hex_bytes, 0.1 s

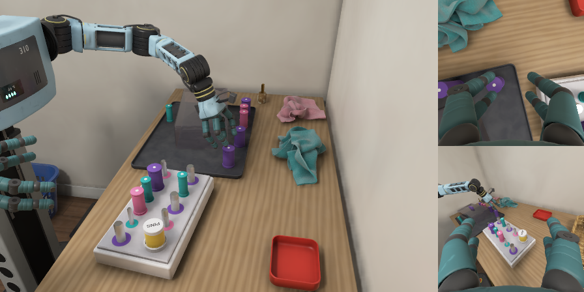R -317 359 496, 78 26 57, 54 17 -82, 112, tips 19 -66 131, 19 66 131, -19 66 131, -19 -66 131. L 12 549 920, 38 91 -18, -41 -1 -91, 51, tips 19 34 131, 19 -33 131, -19 -33 131, -19 33 131. Base. Camera 682, 0 53 85, 100 1 0

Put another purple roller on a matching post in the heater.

8017FD8038008008000008008008008008008008008008008008008008067918578018067ED8B3800800800800800800800800800800800800800800800
